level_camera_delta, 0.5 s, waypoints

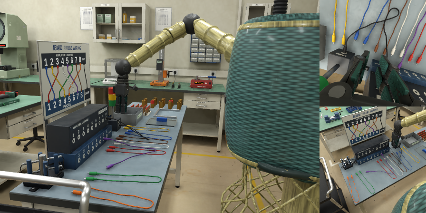R -204 334 1351, -5 100 1, -14 0 -99, 27. Base. Camera 492, 1 22 97, 100 -3 0

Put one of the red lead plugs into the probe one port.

R493507309499495500500 B500500500
